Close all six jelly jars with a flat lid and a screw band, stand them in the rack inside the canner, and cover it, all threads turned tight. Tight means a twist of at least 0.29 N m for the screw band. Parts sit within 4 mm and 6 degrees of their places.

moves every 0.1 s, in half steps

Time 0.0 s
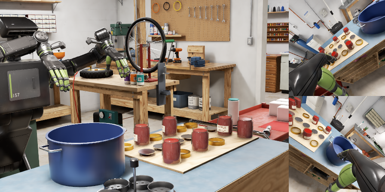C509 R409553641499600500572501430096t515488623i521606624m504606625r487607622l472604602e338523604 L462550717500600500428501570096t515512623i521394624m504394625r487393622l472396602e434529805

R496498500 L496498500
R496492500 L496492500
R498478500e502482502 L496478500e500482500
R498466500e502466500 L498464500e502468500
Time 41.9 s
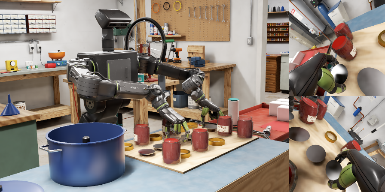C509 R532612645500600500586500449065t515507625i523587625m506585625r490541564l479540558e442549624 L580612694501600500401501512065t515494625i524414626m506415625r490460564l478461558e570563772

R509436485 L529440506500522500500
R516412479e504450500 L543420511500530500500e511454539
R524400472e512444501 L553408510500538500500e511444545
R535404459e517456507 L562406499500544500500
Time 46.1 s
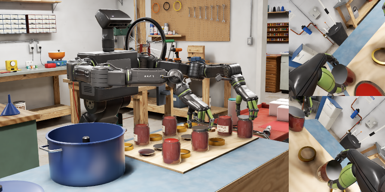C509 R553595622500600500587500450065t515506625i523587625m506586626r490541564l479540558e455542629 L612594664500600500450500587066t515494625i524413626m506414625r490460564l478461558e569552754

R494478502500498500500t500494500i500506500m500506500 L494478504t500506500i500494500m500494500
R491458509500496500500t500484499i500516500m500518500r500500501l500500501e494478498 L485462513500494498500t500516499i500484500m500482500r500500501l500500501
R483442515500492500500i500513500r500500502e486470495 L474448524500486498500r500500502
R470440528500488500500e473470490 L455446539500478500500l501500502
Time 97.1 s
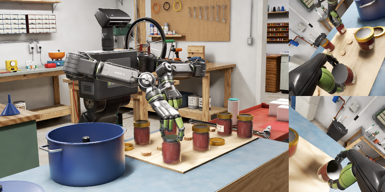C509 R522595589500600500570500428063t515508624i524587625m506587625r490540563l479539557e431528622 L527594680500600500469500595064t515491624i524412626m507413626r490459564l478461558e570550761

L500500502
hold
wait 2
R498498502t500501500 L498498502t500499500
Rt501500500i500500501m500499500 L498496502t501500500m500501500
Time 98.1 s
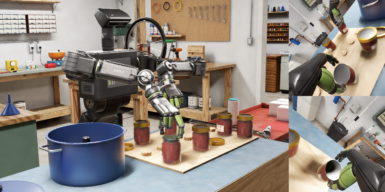C509 R521591590500600500571500430074t515503625i524592626m506592625r490540563l479539557e429526622 L530591680500600500465500594074t515496625i524406626m507408626r490459564l478461558e571548762

R472440530500484500500i500512499m500512500l500500502e460474501 L568486503500466500500i500493500r500500502l500500502
R459452541500480502500e446482500 L586496494500456498500i500495499
R446480554500476500500r500500501e434496499 L590510473500448498500l501500501
R434514563500472500500 L585524452500442500500
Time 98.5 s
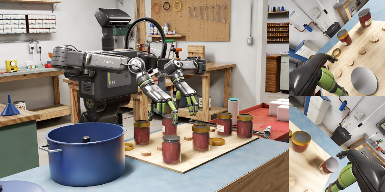C509 R513581599500600500581500441096t515490623i524604625m506604625r490540565l478539559e417522622 L548591678500600500437500578096t515511623i524397625m507395626r490459566l478461559e571547763

R427542568500472500500 L577536430500440500500
R425558572500474500500 L566542413500442498500r500501500
R425562574502474502500 L559542409500444496500e456518397
R425560574502474502500 L558542412500446498500e446514396
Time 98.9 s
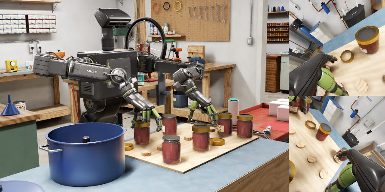C509 R496593614500600499591500459096t515489623i524604625m506604625r490540566l478539559e398529623 L564600660499600501409499542096t515511623i524396625m507395626r491460566l479461560e565552745

R427558574500474500500 L552538420498452498500e439514402
R427560574500474500500 L545534430498458498500e431514405
R439552565502478502500 L532524449498468498500e438508424
R450540552502482502500 L520516466498478498500
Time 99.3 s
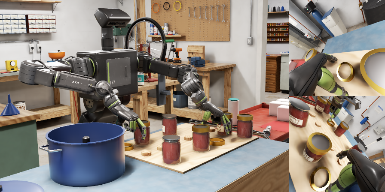C509 R481605628500600500597500477096t515489623i524604625m506604625r490540566l478539559e384536627 L574607645499600501401499512096t515511623i524396625m507395626r491460566l479461560e552554725

R468524534500488500500 L511506483
R484514521500494500500
R493506511
R498500504
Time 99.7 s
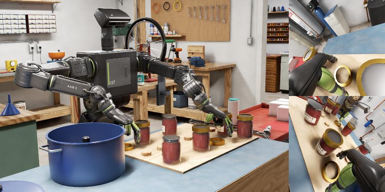C509 R476609633500600500599500483096t515489623i524604625m506604625r490540566l478539559e380538629 L575608642500600500400500507096t515511623i524396625m507395626r491460566l479461560e548554722

L498500502500498500500
hold
hold
R502520502t500505501i500497501m500497500 L500520504t500495501i500503501m500502500
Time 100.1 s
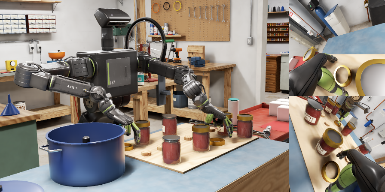C509 R476610633500600500599500483096t515489623i524604625m506604625r490540566l478539559e379538629 L575609642500600500400500507096t515511623i524396625m507395626r491460566l479461560e548554722

R502540504t500516501i500486501m500488500 L500538504t500485501i500513501m500511500
R502530504 L500528504500502500500
R500508502t499512500i500489500m500488500 L500508504t500488500i500510500m500511500
Rt499509500i500491500m500488500 Lt500490500i500508499m500511500
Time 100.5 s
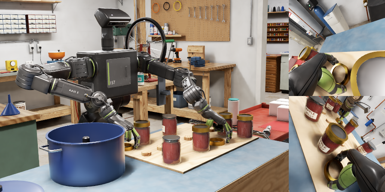C509 R476616633500600500599500483071t515505625i524590626m506592625r490540566l478539559e382539628 L575614642500600500400500507073t515496625i524409626m507406626r491460566l479461560e547557722

Ri500497500m500494500 Lt500495500i500509500m500511500
Rt500502500i500502500m500500499 Li500498500m500499500
Rt501507500i500501500m500500499 Lt500492500i499498500m500498499r500500499l500500499
R502494502t501511500i499497500m500497500r500500497l501500497 L498492502t500486499i499499500m500499499r500500497l500500497
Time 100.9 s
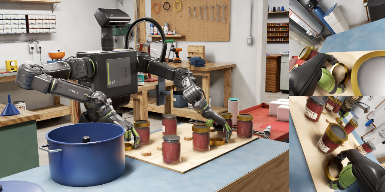C509 R476615633500600500599500483068t515507624i524590626m506589625r490540566l478539559e382539628 L575614643500600500400500507068t515493625i524410626m507410626r491460566l479461559e547557722

R504486498t501512500m500494500 L494486506500498500500t500489499i499504500m500504499
R515474489500494500500t500510500i499495500 L485474515498492500500i500507500m500507499r500500497
R528462476500490500500i500495500r500500497l501500498 L472462528500484500500r500500497l501499498
R545448461498486502500l501500498 L455446541500476500500m500507500l501499498
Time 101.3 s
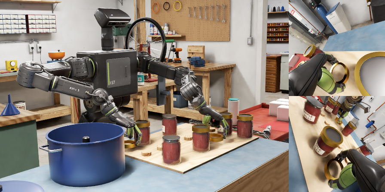C509 R479611630500600500599500487066t515508625i524589626m506589625r490540563l479539556e384537627 L572609645500600500400500501066t515491624i524410625m507410625r491460562l479461556e549556723

R558438446498480502500r500500497l500500498 L440436555500468500500t501490500r500500497l501499498e515478509
R570430437500476500500r500500497l500500498 L428430561500462500500m500505500r499500497l500500498e512460503
R575428432500476500500 L421428568502458500500e508440497
R577428430500474500500r500501497l500501498 L417428570502456502500r500499498l500500498e504408494
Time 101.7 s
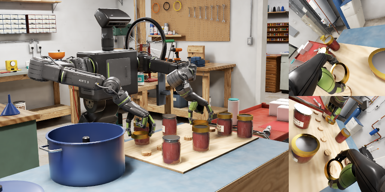C509 R494597615499600500600501503066t515508625i524589626m506589625r491540559l479539554e398531623 L557595657501600499403500474066t515491624i524411625m507410625r490460559l479460554e553548725

R577432428500474500500e593496483 L417432570502456502500e494380494
R577446428500474498500e603510488 L419444572502458502500e485388493
R575460430500476498500r499501499l500501499e614512496 L421460572502460502500r499499499l500499499e480412495
R568470439498480498500 L430472563502466502500e482438497
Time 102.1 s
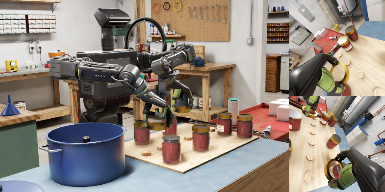C509 R512585599499600501597500523066t515508625i524589626m506589625r490541557l479540552e420531620 L539583672501600499416500446066t515491624i524411625m507410625r490459558l479460552e551525725

R556484448498484500500 L442486552502472502500e484462495
R547492454498488500500r500501499l500501499 L455494541502478502500r500499499l500499499e482464495
R536494465498490500500 L466496531502484502500e476454496
R520496478498494500500 L477496520502490502500e478458498
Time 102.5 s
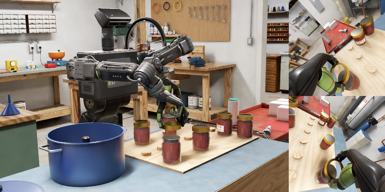C509 R523583589499600500594501534065t515508625i524589626m506589625r490542556l478542551e442534624 L529582681501600500426500432066t515491624i524411625m507410625r490458556l478458551e547515725

R507496491 L489498511e488480497
hold
R498498502
L500498502
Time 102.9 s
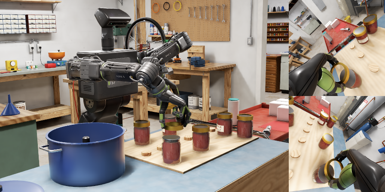C509 R524583588499600500594501534065t515508625i524589626m506589625r490542556l478542551e446534625 L527582682500600500428500431066t515491624i524411625m507410625r490458556l478458551e545512725

hold
hold
hold
R496496506
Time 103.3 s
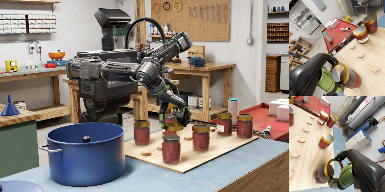C509 R524583587499600500594501534065t515508625i524589626m506589625r490542556l478542551e446534625 L527582682500600500428500431066t515491624i524411625m507410625r490458556l478458551e545512725

hold
hold
hold
R496502506500496500500 L500504500
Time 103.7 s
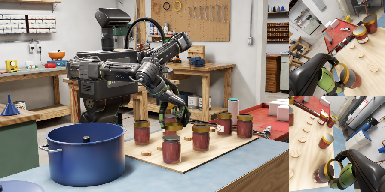C509 R524583588499600500594501534065t515508625i524589626m506589625r490542556l478542551e445534625 L527582681500600500428500431066t515491624i524411625m507410625r490458556l478458551e545512725

R495510508500494500500 L498510496498498500500e489496493
R493518509500494500500 L495518492e481490487
R491524509500492498500 L497522490e479492486
R491528509500494498500 L498528494
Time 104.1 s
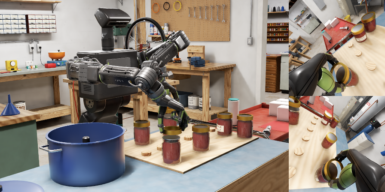C509 R522588589500600500592500540065t515508625i524589626m506589625r490542556l478542551e444536624 L526587679500600500428500430066t515491624i524411625m507410625r490458556l478458551e542511722

R492530507500496500500 L498530498e501526488
R498524506 L500526500e507530491
R500518506 L500520502e506524494
R498510504 L500512504
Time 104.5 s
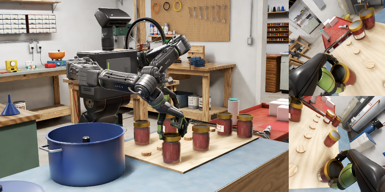C509 R522594589500600500591500541066t515508625i524589626m506589625r490542556l478542551e444539624 L526592679500600500428500430066t515491624i524411625m507410625r490458556l478458551e543516721

R498504504500502500500 L498506504498502500500
R498500504500512500500 L498502504500512500500
R496498504500526500500 L498500504500526500500
R498500504500548500500 L498500504500548500500
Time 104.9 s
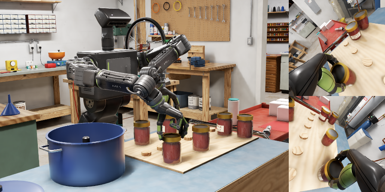C509 R522594589500600500596500527065t514508625i524588626m506589625r490542556l478542551e440539623 L526593679500600500419500441066t516491624i524411625m507410625r490458556l478458551e543515721

R498500504498566500500 L498500504500566500500e507480518
R500498506498570498500e454450495 L498500504500572500500
R500500506500568498500 L498500506500568500500
R500500506502566500500t503510499i499496500r500501500 L500502506498566500500
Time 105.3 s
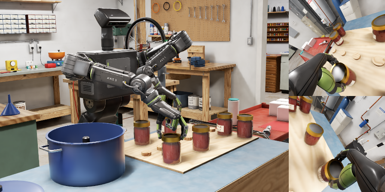C509 R522594589500600500597500476065t513508625i524588626m506589625r490542556l478542551e430529621 L526593679500600500400500490066t516491624i524411625m506410625r490458556l478458551e546511726

R502500506502564500500e517438515 L500502506498564500500
R502500506500564500500e527444518 L500500506500562500500
R502498506500564500500e527472512 L500502506500560500500
R502498504500568500500e525498506 L500502506500566500500t498489499m500506500r500499499
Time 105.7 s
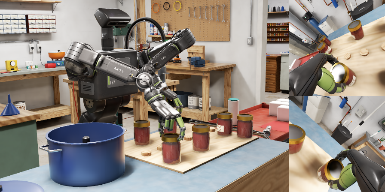C509 R522594590500600500575500433065t515508624i524588625m506589625r490543556l478542551e433518624 L526593679500600499407501538065t516491624i524411625m506410625r490458556l478458551e551508733

R502498504500576500500e530518502 L502502504500574500500
R504498504500584500500e544526505 L502502506500582502500
R504498502500594500500 L502502506500592502500e544502581
R504498502500602500500 L502502506500598500500
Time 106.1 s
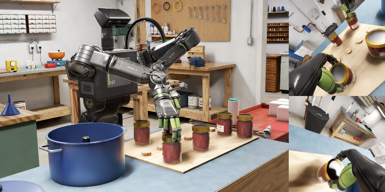C509 R522595590501600500518500402065t515508624i524588625m506589625r490543556l478542551e442521626 L526593680500600500450500586065t515491624i524411625m506410625r490457555l478458551e559508748

R502498502500600500500 L502502506500598500500e530502578
R502498502500594502500 L502504506500592502500
R500498504500576502500 L502502504500574502500
R498498504500554500500 L502502504500552502500
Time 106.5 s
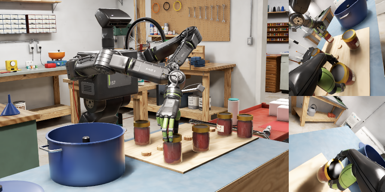C509 R523595590500600500457500410065t515508624i524588625m506589625r490543556l478542551e460527634 L527593680500600499510501599065t515490624i524410625m506410625r490457555l478458551e563506760

R498498502500538500500 L500502502500538500500e479464490
R498498502500534500500 L502502502500532500500e475464482
R498498502500528500500 L502500502500528500500e493492492
R496498504500522500500 L502500502500522500500e519528509
